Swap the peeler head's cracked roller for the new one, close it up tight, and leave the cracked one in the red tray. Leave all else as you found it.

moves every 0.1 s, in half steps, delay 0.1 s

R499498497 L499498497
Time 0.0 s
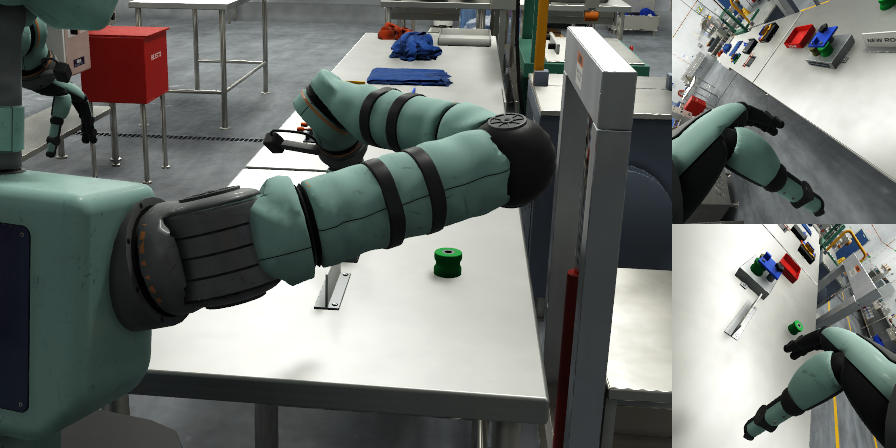C518 R504607571500600500534500594080t513490603i518589604m503590605e544565492 L402589607500600500466500406081t513510603i518411604m503410605e324569572

B500501498
B499505492
R498496499 B497511485
B496517478
B495522470
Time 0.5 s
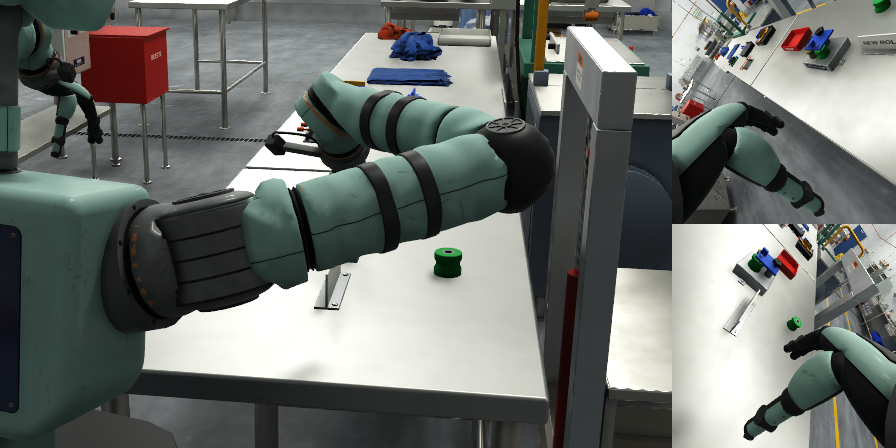C518 R504607569500600500537501593080t513490603i518589604m503590605e542565489 L404589607499600500463500407081t513510603i518411604m503410605e324569574

B495527463
B494532456
B493537450
B492541444
B492544439
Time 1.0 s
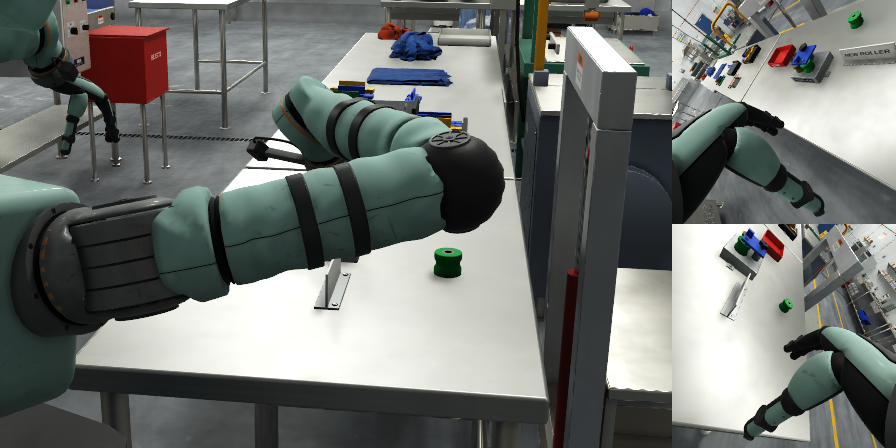C518 R501607556500600500552500585080t513490603i518589604m503590605e527565472 L409589610500600500448500414081t513510603i518411604m503410605e325569590

B492548434
B491551430
B491554426
B491556423
B491558421
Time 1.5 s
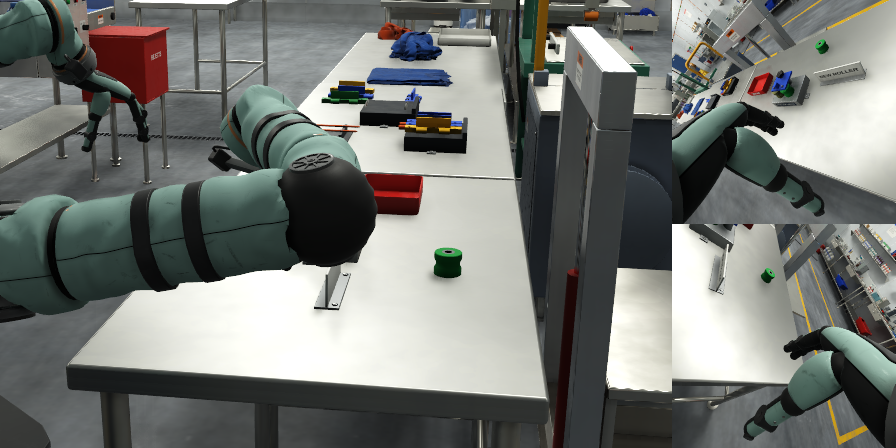C518 R493607536500600500573500569080t513490603i518589604m503590605e497565449 L418589613500600500427500431081t513510603i518411604m503410605e332569615

B490559419
B490560419
B490560419
B491559419
B491558420
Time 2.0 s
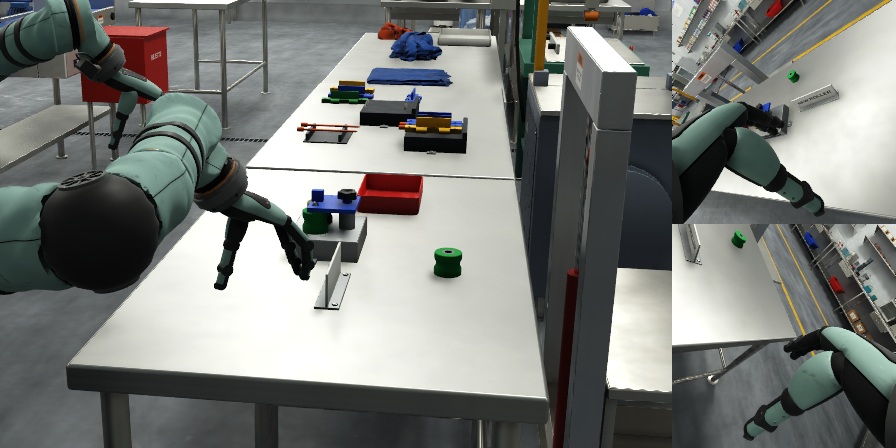C518 R477607516500600500590500543080t513490603i518589604m503590605e454565433 L430589613500600500410500457081t513510603i518411604m503410605e348569641

B491557422
B491555424
B491552428
B491550433
B492546437
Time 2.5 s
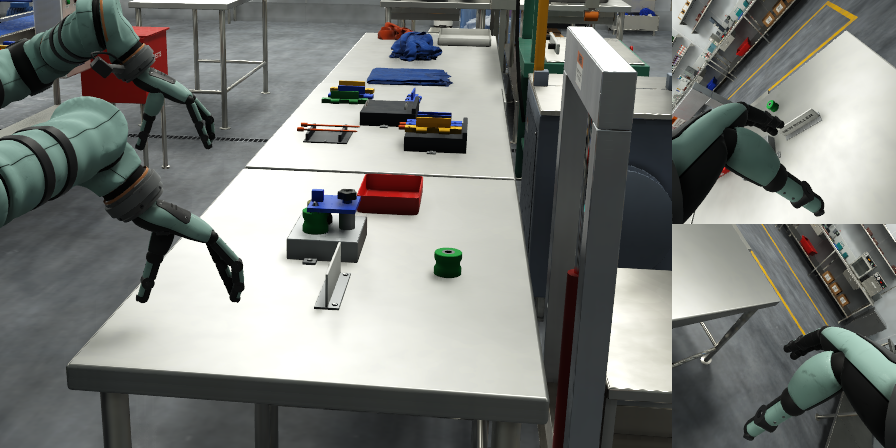C518 R458607504500600500599500515080t513490603i518589604m503590605e410565430 L440589610500600500401500485081t513510603i518411604m503410605e371569660

B493542442
B493538447
B493534453
B494530460
B495524467
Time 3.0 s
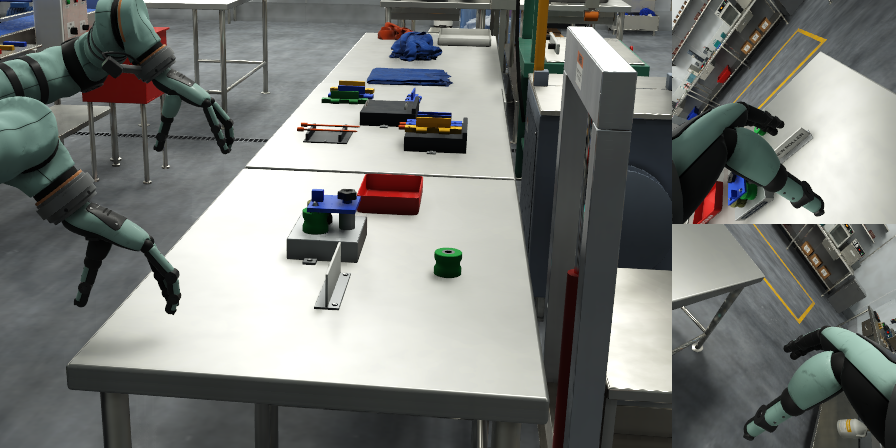C518 R442607498500600500600500494080t513490603i518589604m503590605e379565436 L447589606500600500400500506081t513510603i518411604m503410605e391569670

B496519474
B497514481
B498508489
L498496496
hold
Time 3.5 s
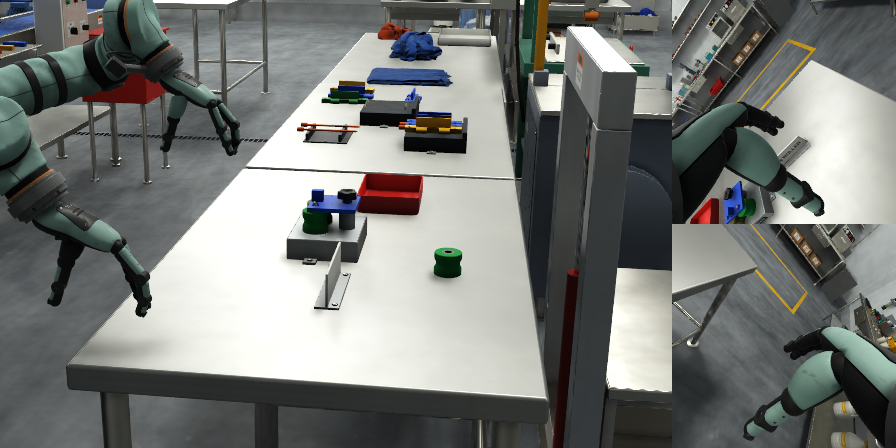C518 R436607498500600500599500486080t513490603i518589604m503590605e366565441 L449589604500600500401500514081t513510603i518411604m503410605e399569673

hold
hold
hold
hold
B500502500
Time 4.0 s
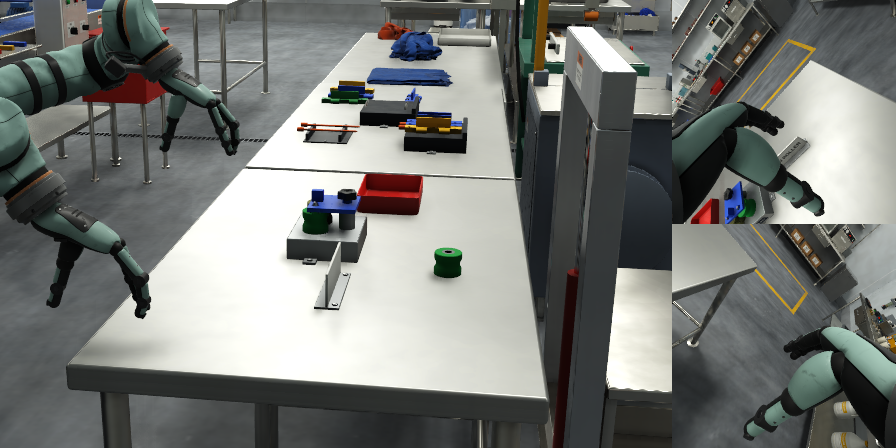C518 R436607497500600500599500486080t513490603i518589604m503590605e366565441 L449589604500600500401500514081t513510603i518411604m503410605e399569673

B501506500
B502512500
B504519500
B505525500
B506530499
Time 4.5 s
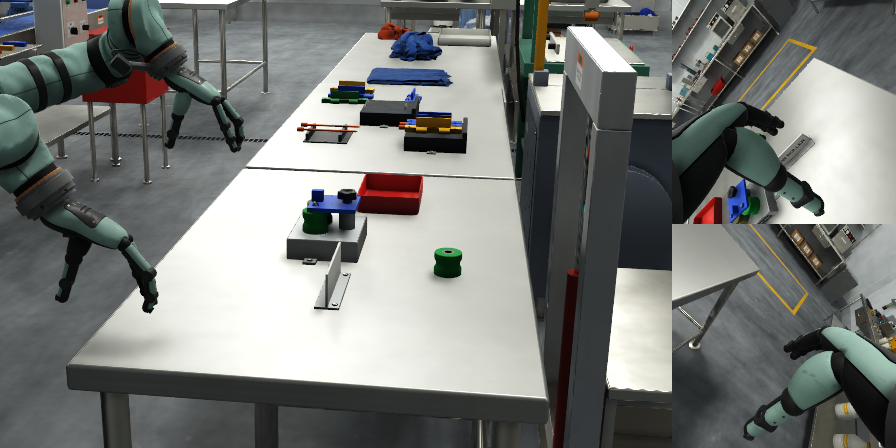C518 R438607503500600500599500486080t513490603i518589604m503590605e368565446 L451589609500600501401500514081t513510603i518411604m503410605e401569678

B507536499
B507541500
B508546500
B509551500
B510555499
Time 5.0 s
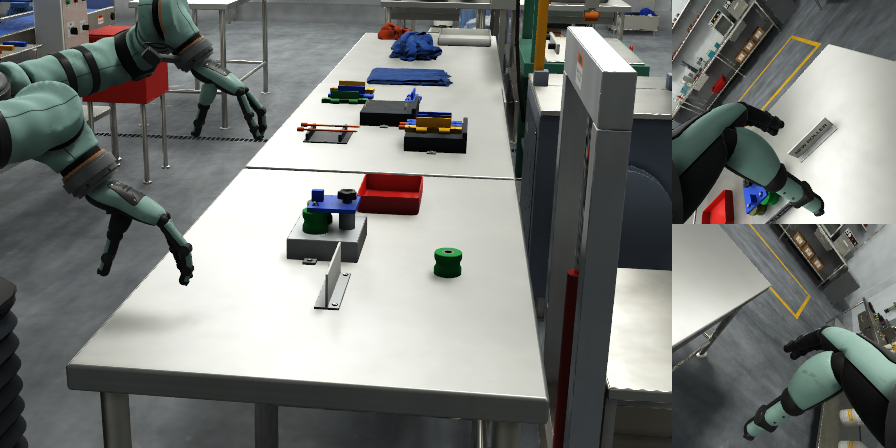C518 R445607524500600500599500486080t513490603i518589604m503590605e375565466 L458589631500600500401500514081t513510603i518411604m503410605e408569698

B511558499
B512561500
B512565500
B512567499
B513568499
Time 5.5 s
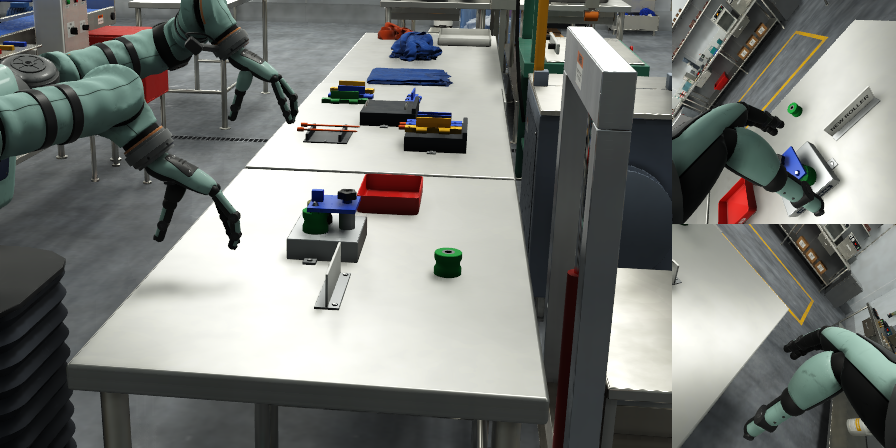C518 R456607557500600500599500486080t513490603i518589604m503590605e385565498 L470589663500600500401500514081t513510603i518411604m503410605e419569729

B513569500
B513570500
B513571499
B513570499
B512569500
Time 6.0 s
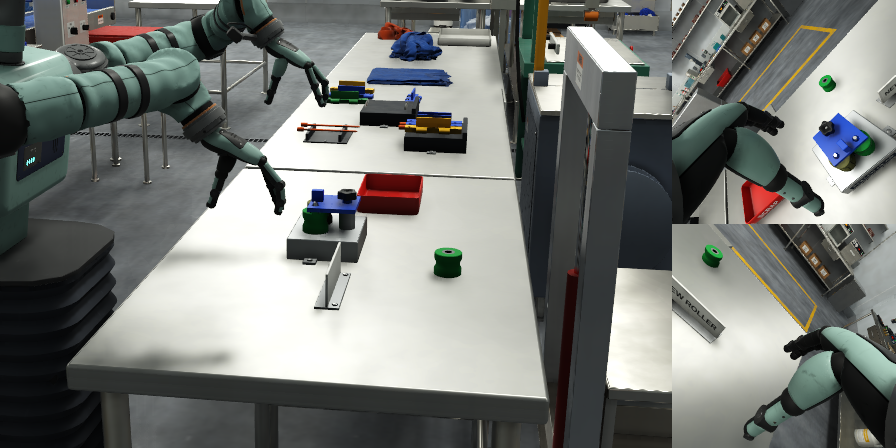C518 R469607594500600500599500486080t513490603i518589604m503590605e397565535 L482589701500600500401500514081t513510603i518411604m503410605e431569767

B512567500
B512565499
B512562499
B511560500
B510556500
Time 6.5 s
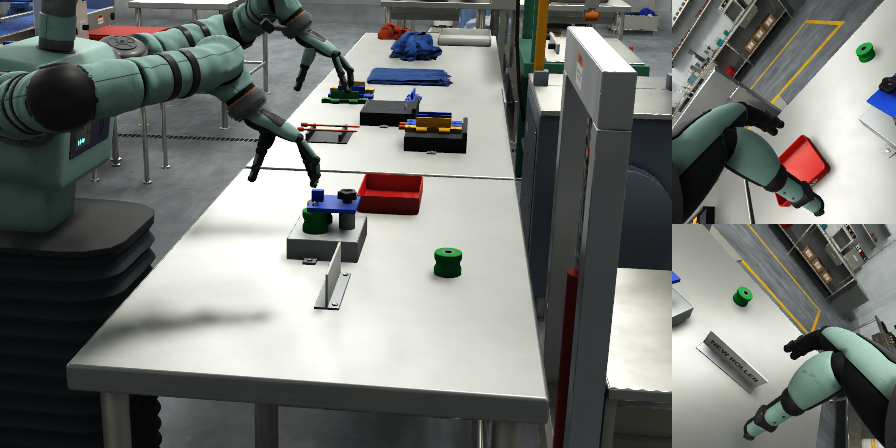C518 R480607630500600500599500486080t513490603i518589604m503590605e409565571 L494589736500600500401500514081t513510603i518411604m503410605e444569802

B510552500
B509548500
B508543499
B507538499
B506532500
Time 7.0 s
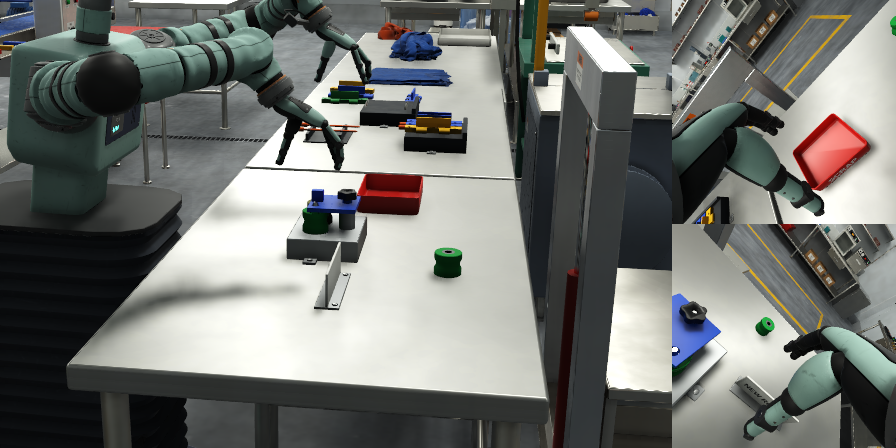C518 R489607656500600500599500485080t513490603i518589604m503590605e418565598 L503589762500600500401500515081t513510603i518411604m503410605e453569829

B505526500
B504521500
B503515500
B501508500
hold
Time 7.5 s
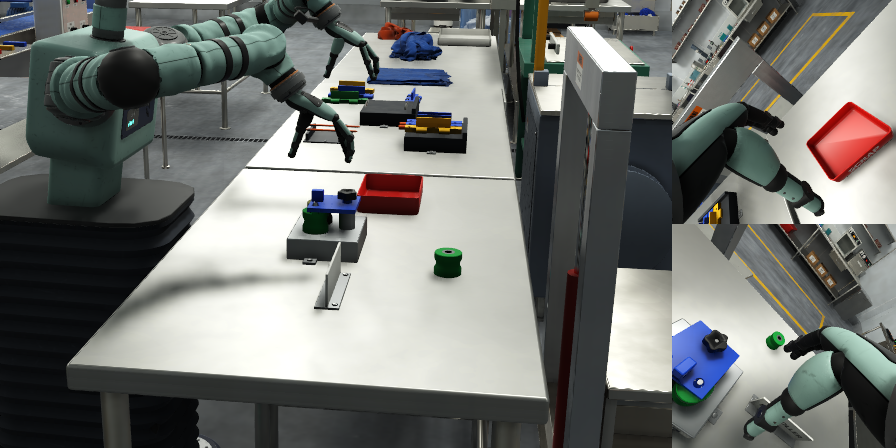C518 R493607667500600500599500485080t513490603i518589604m503590605e423565611 L507589774500600500401500515081t513510603i518411604m503410605e458569842

hold
hold
hold
hold
hold
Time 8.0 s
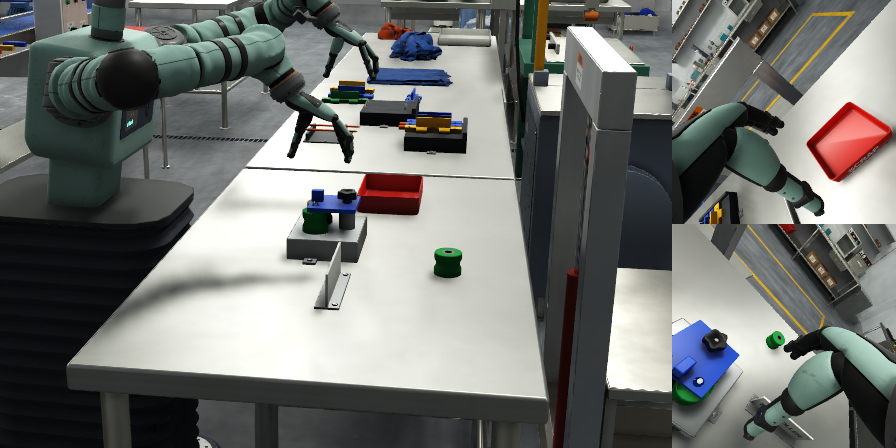C518 R493607667500600500599500485080t513490603i518589604m503590605e423565612 L507589773500600500401500515081t513510603i518411604m503410605e458569843

hold
hold
hold
hold
Li501500500
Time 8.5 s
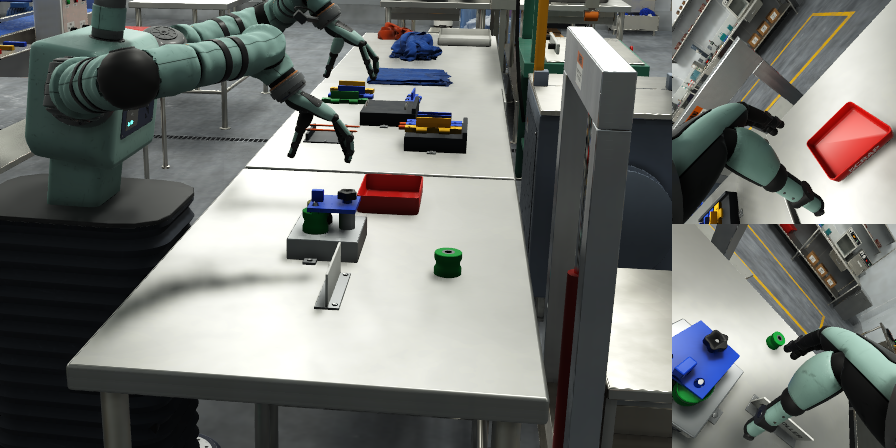C518 R493607667500600500599500485080t513490603i518589604m503590605e423565612 L507589773500600500401500515081t513510603i518411604m503410605e458569843

Lm501500500
Li502500500m502500500
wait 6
Ri501500500
Rm501500500
Ri502500500m502500500
hold
hold
hold
hold
R502500508500510500500t500501500i500497501m500499500 L491512487500506500500t500499500i500503501m500501500
R505504518500520500500t500506501i500491501m500493500 L487530473500512500500t500494501i500509501m500507500
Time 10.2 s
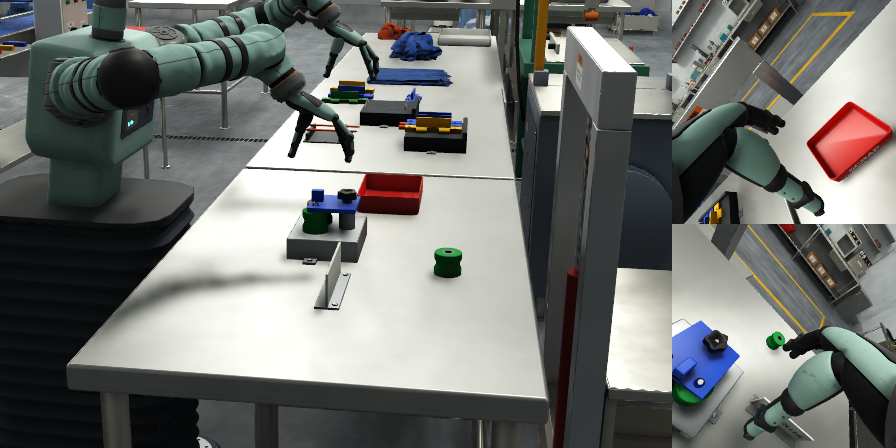C518 R493607667500600500599500485080t513490603i520589604m505590605e423565612 L507589773500600500401500515081t513510603i520411604m505410605e458569843

R511508528500528500500t500511501i500486501m500488500 L484544459500516500500t500489501i500514501m500512500
R513510532500534500500t500515501i500488500m500488500 L480554449500520500500t500485501i500512500m500512500
R513510535498536499500t500513500i500491500m500488500 L477558447500520500500t500487500i500510500m500512500
R513510535498536499500t500504500i500496500m500495500 L476554452498520499500t500488500i500511500m500512500
R511510535501538498500t500504500i500497500m500495500 L481540462498516499500t500495500i500504500m500511500
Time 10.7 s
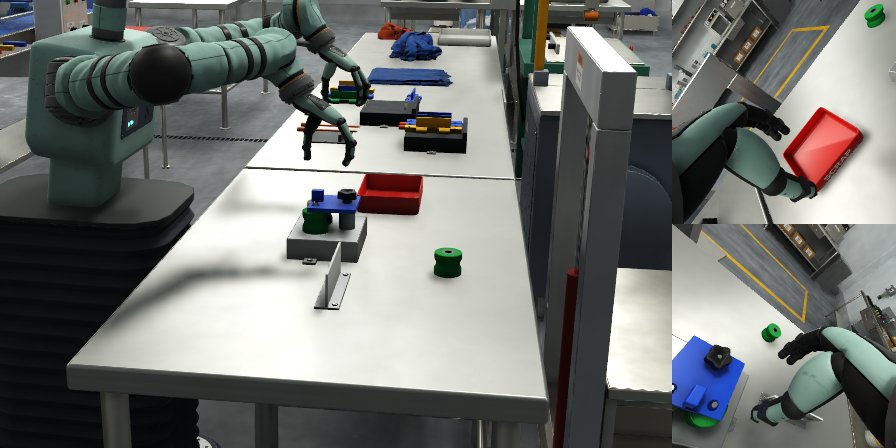C518 R496610674499600500591501459058t513504605i520574605m505576605e435564620 L503602762500600501405500530058t513496605i520427605m505424605e462577839

R511510535501538498500t500505500m500499500e548484559 L487528473500510500500t500494500i500504500m500505500
R512510534498536499500t500514499i500495500m500495499e542476560 L491514485500506500500t500499500i500501500m500501500
R511508531498534499500t500502500i500499500m500498500e538476562 Lt500490499i500506499m500503499
R510506525500526500500t500497500i500501500m500499500e526484545 Lt500499500i500502500m500502500
R507502519501518498500i500502500e517490532 Lt500493499i500504499m500505499
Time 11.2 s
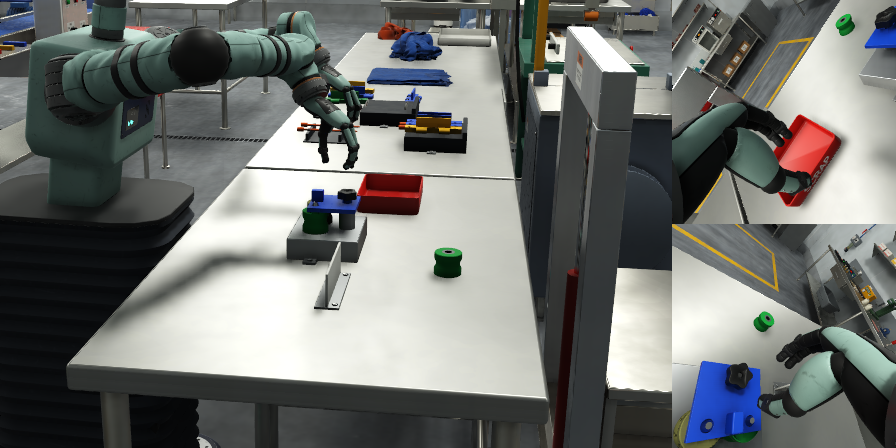C518 R500614683500600499571500430042t513514604i520569606m505570605e447559636 L500610755500600500408500539041t513487604i520434605m505434605e465582836

R500500507501510498500 Lt500501500i500499500m500500501
R497498501 Lt500501500
R497496498500500500500 Lm500499500
hold
hold
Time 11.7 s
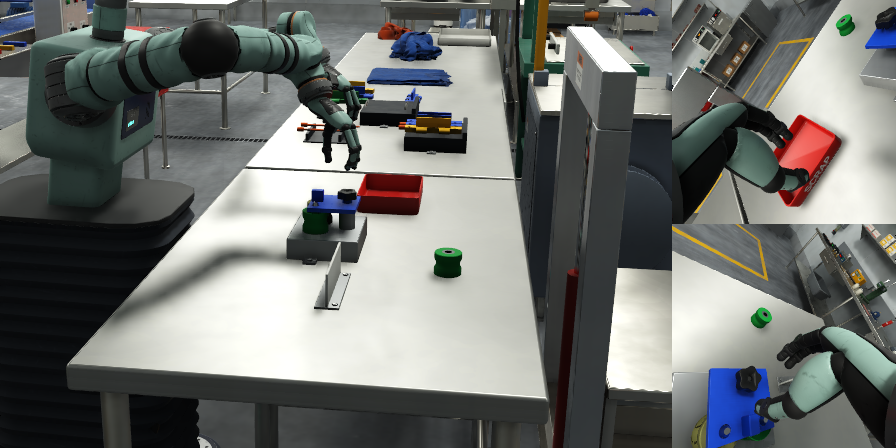C518 R501614686500600500565500424049t513508604i520570606m505570605e449557640 L500609755500600500408500538037t513485604i520435605m505436605e465582836

hold
L497496501
R497496501 L496494500
hold
R497496498
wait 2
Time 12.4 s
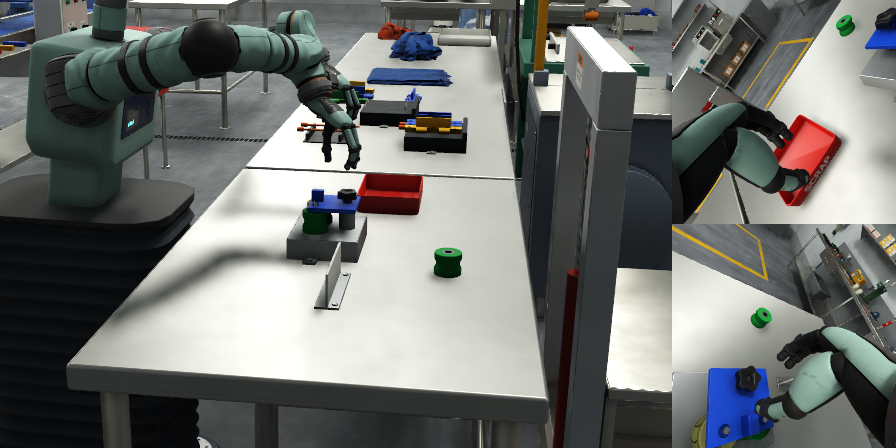C518 R501614686500600500565500424049t513508604i520570606m505570605e449557640 L500609755500600500408500538037t513485604i520435605m505436605e465582836

R497498501500546500500t500502500e516482541
R497498501500592500500t500510500i500496500m500496500
R499496502500606500500t500503500i500498500m500498500e528484582 Le502502497
R499498502500608500500t500508499i500496499m500496499
R498496499500608500500t500497500i500499500m500499500e524504567
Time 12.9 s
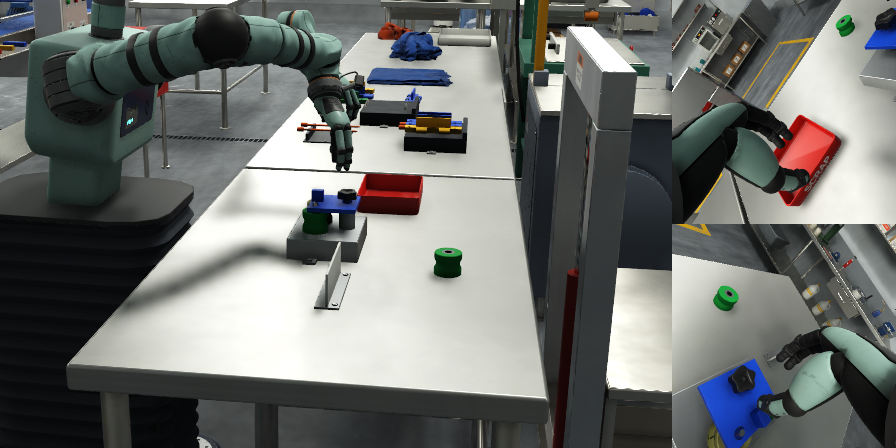C518 R501614686500600500515500401042t513514605i520568606m505568605e453554652 L500609755500600500408500538037t513485604i520435605m505436605e464582836

R497496498500608500500
R497496498500608500500i500501500e515516550
R497498498500600500500e513514544
R498500499498566499500
R499504497498534499500
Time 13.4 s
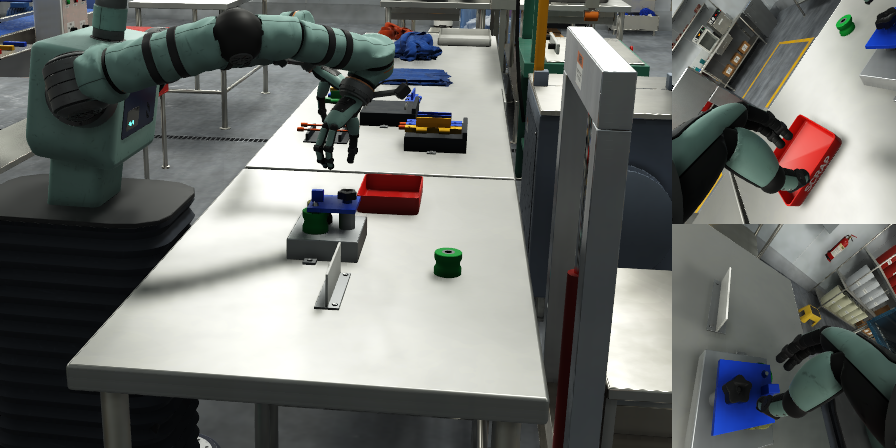C518 R502614686500600500423500437043t513511605i520567605m505567605e457556666 L500609755500600500408500538037t513485604i520435605m505436605e465582836

R502510497501524498500
R505510496501526498500
R505512496500528500500
R504512498500530500500
R503514499500530500500
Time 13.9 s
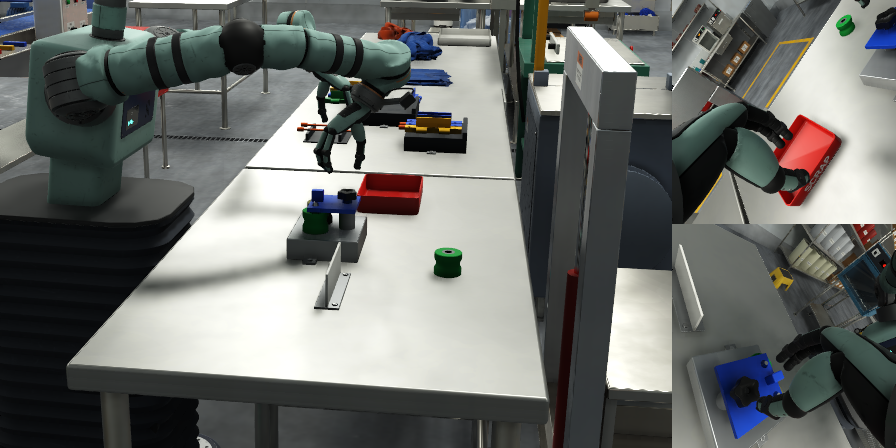C518 R503617686500600500407500463043t513511605i520568605m505567605e459561668 L500609755500600500408500538037t513485604i520435605m505436605e464581836

R501516498501528498500
R499526497501522498500
R499534497500514500500
R499536497500506500500
R497534498
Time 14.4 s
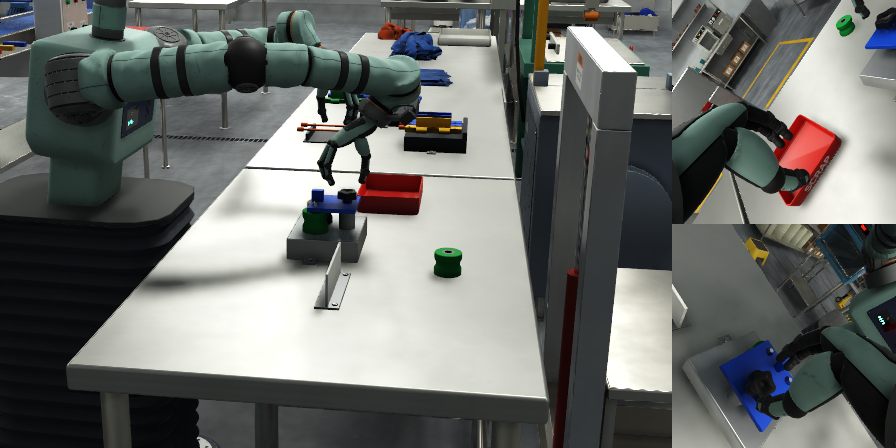C518 R505624686500600500401500485043t513511605i520568605m505567605e461569668 L500609755500600500408500538037t513485604i520435605m505436605e464581836

R494518498
hold
Rm500501500
R496498500
Rm500502500
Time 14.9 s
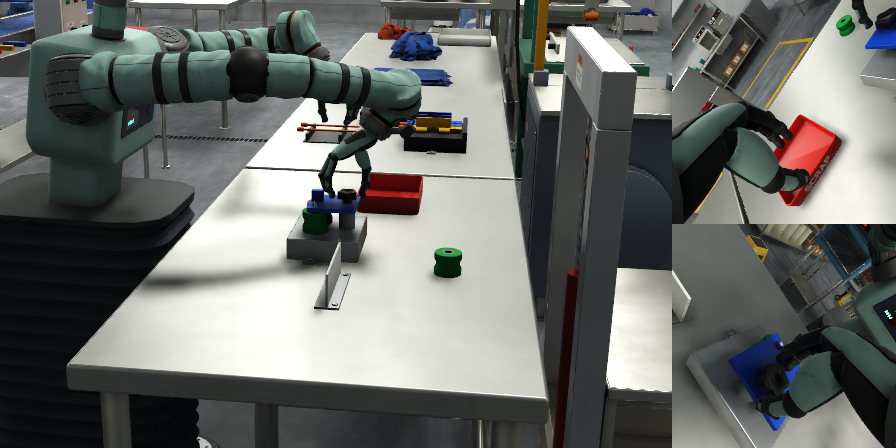C518 R505629685500600500401500486043t513511605i520568605m505566605e461572668 L500609755500600500408500538037t513485604i520435605m505436605e464581836

hold
Rt500503500i500497500m500498500
R497498498500494500500t500505500i500495500m500496500
R497498498500490500500t500505500m500496500
R496498500501492498500t500505500i500495500m500496500
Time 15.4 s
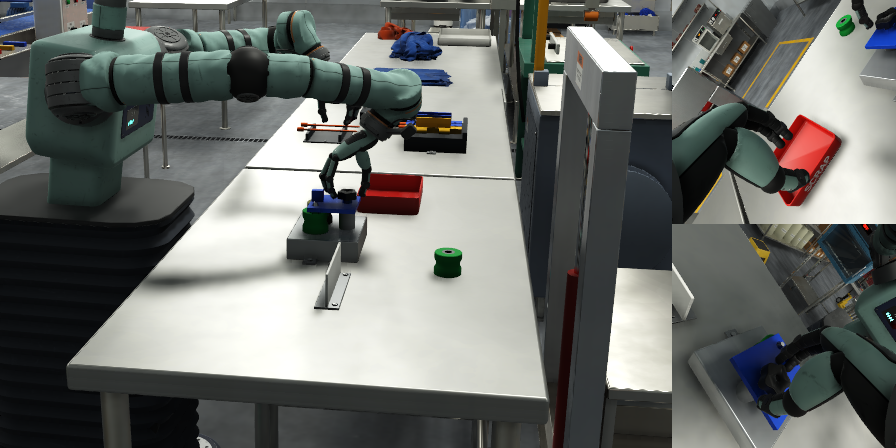C518 R506629685500600500401500483038t513514605i520564605m505564605e461572669 L500609755500600500408500538037t513485604i520435605m505436605e464581836

Rt500505500i500496500m500496500
R495498497500498500500t500505500i500496500m500496500
R495496497500498500500t500502500i500501500m500496500
R496496500500498500500t501507498i500497499m500498499
R496498500500496500500t502523493i499489497m500491496
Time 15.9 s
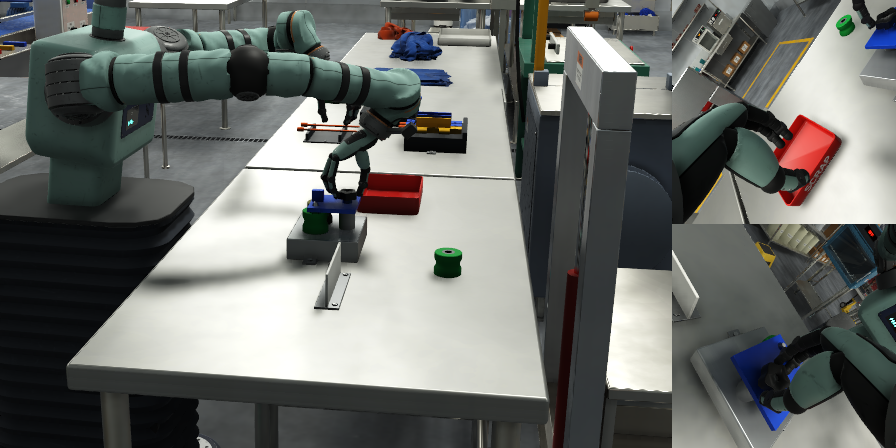C518 R505629685500600500402500479031t512517605i520562605m505560605e461572669 L500609755500600500408500538037t513485604i520435605m505436605e464581836

R495498497500490500500t504535486i498482495m499484494
R494496498500480500500m499484494
R494496498500464500500t505535485i498481495m500483494
R495496497500448500500t504536483i498480494m500483493
R493496496500426500500t504537482i498479493
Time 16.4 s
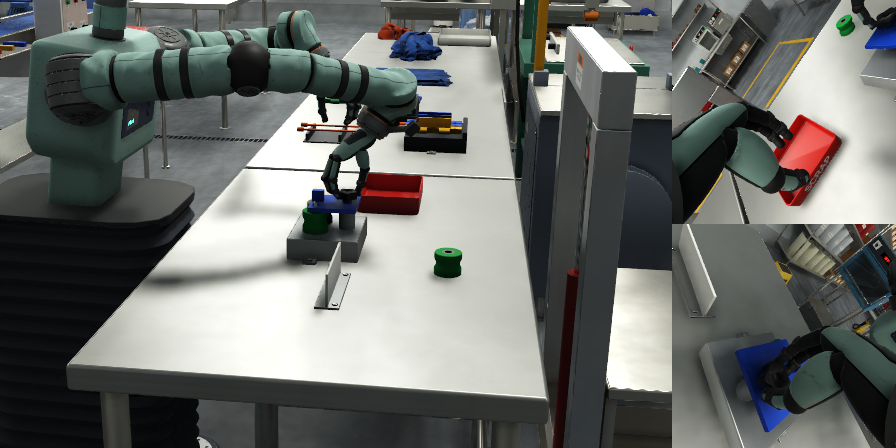C518 R505629686500600500409500458026t513521604i520560605m505559605e461570670 L500609756500600500408500538037t513485604i520435605m505436605e464581836

R493496496501404498500m500482492
R496496495500396500500
R496496495500394500500
R496494495500394500500
R499494494500394500500
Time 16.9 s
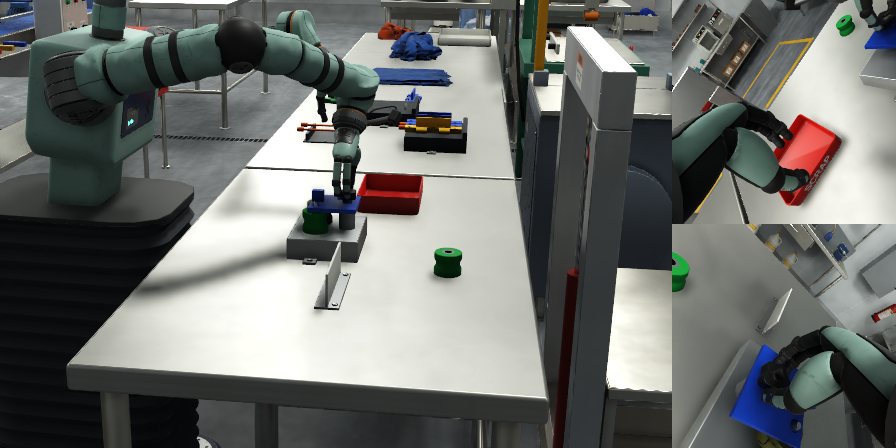C518 R505629685500600500479500402026t512520604i521559605m506558605e458559665 L500609756500600500408500538037t513485604i520435605m505436605e464581836

R499494494500394500500e477478436
R498494496500394500500
R498494496500396500500
R499494497502396501500
R499494497502394501500
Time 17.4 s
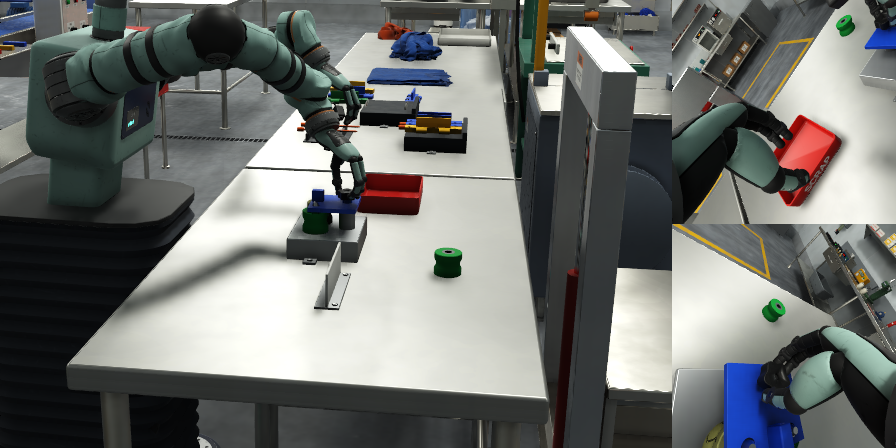C518 R505629685500600499572500431026t512520604i521559605m506559605e451553647 L500609755500600500408500538037t513485604i520435605m505436605e465582836

R498492499501394498500
R498492499501394498500
R498492499500402500500
R498492499501440498500
hold
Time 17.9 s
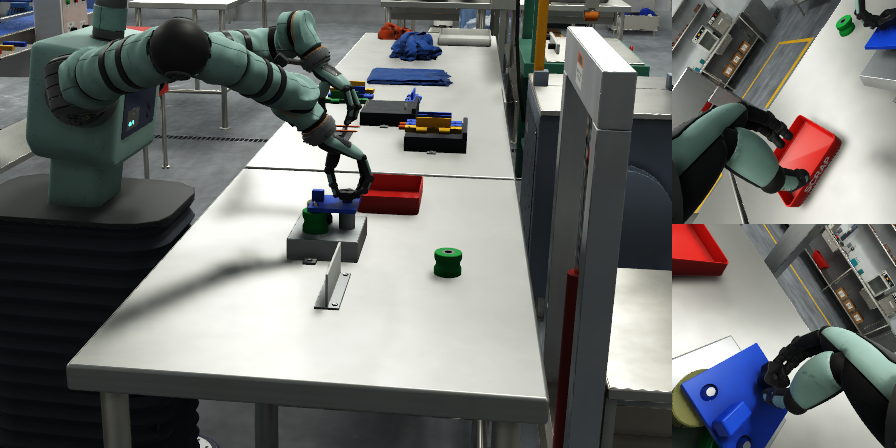C518 R505629685500600499598500519026t512521604i521560605m506559605e439556627 L500609755500600500408500538037t513485604i520435605m505436605e465582836

hold
R497492501500500500500t506537482
hold
hold
R501496503t504529489i497484496m499486495
R507498504500502500500t501511498i499495499m499495499
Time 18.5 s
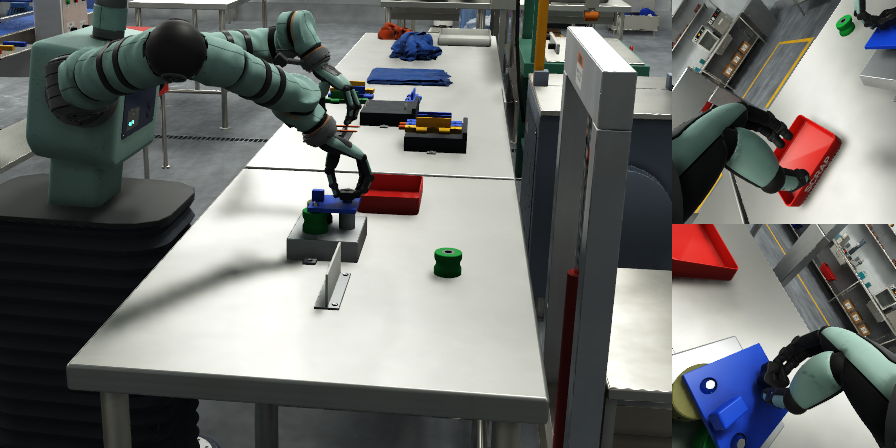C518 R505629684500600499597500522026t513521604i521560605m506559605e438556626 L500609755500600500408500538037t513485604i520435605m505436605e465582836

R515498498500510500500t500500499i500501500m500501500
R525498490500518500500t500500499i501502500m500502500
R533500485500522500500t500502499i501504500m501504500
R534500488500522500500t500505499i500504500m500504500
R531498496500522500500t502506499i500506500m500506500
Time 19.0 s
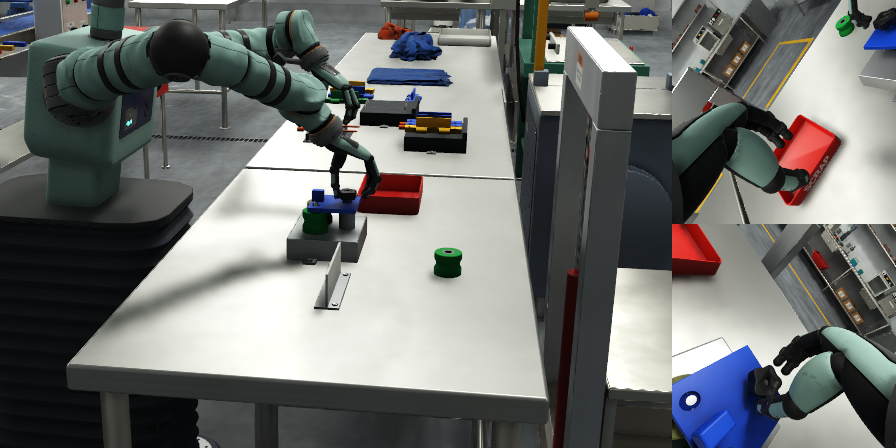C518 R509629683500600500599500511040t511507604i521561605m506560605e440557628 L499609755500600500408500538037t513485604i520435605m505436605e465582836

R526496504501524498500t505505500i499507500m500507500
R516496515499524497500t508505500i499504500m500505500
R507496519498524499500t510505501
R498496522500524500500t514505501
R489498524500524500500t515500502
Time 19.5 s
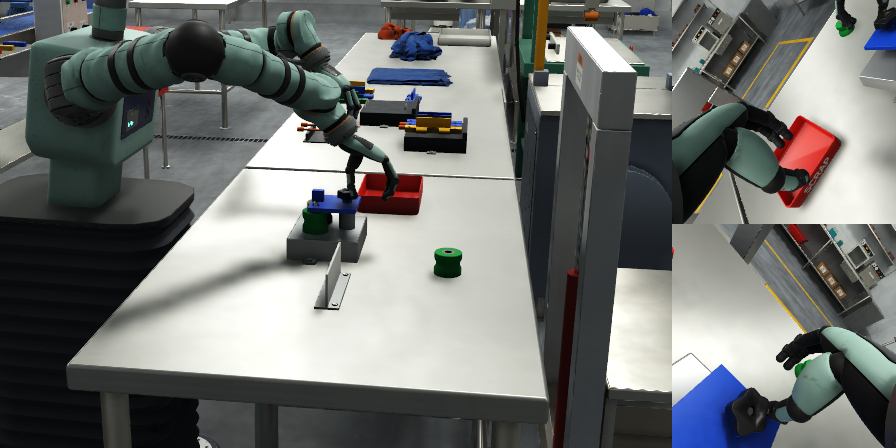C518 R516629682500600500600500491040t504514603i520568605m506567605e445557634 L500609755500600501408500538037t513485604i520435605m505436605e465582836

R481500519500524500500t515494502
R475502510498524499500t510488502
R472502499498524499500t504486502
R473500490500524500500t500486501
R477498481500522500500t495489501
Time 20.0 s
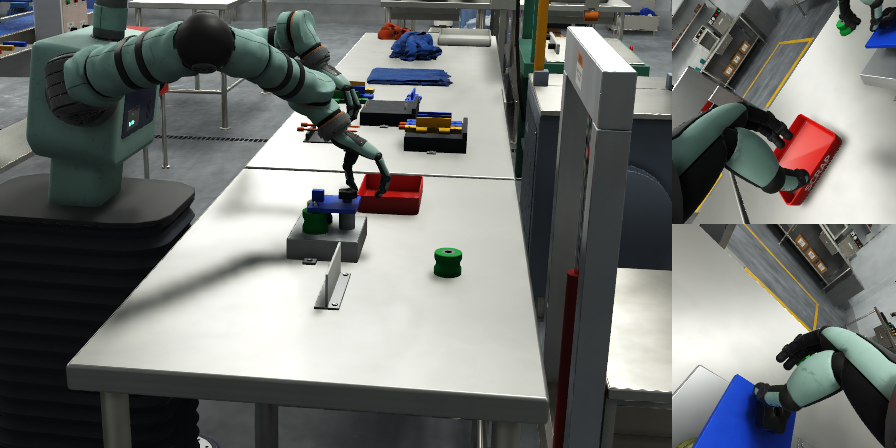C518 R512628686500600500595499470038t523517604i520568605m506567605e447555638 L500609756500600500408500538037t513485604i520435605m505436605e465582836

R482498477500522500500t494493500
R488500474500522500500t491496500
R494498472499522502500t490501500
R501498472499522502500t489505500
R509498475500522500500t492510500
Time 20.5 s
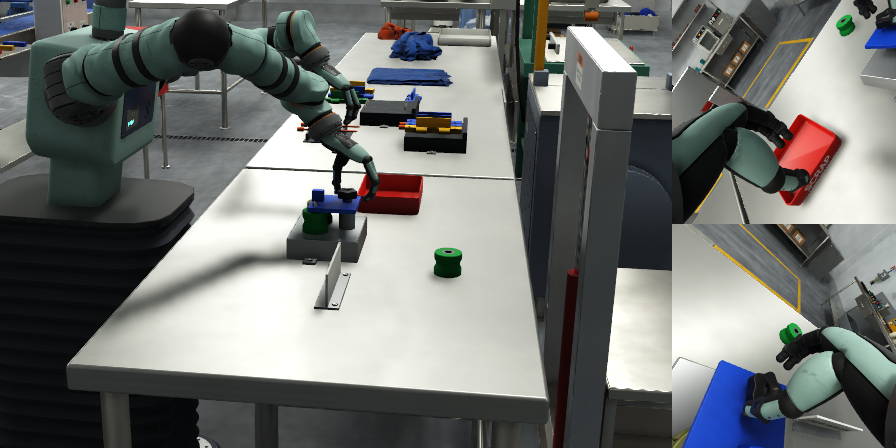C518 R508628681500600500587500450055t520500604i520568605m506567605e446553638 L500609756500600500408500538037t513485604i520435605m505436605e465582836

R515498481500522500500t493514500
R519498489500522500500t498516500
R520498498500522500500t504517500
R516498508498522499500t509515500
R509496515498524499500t513511500
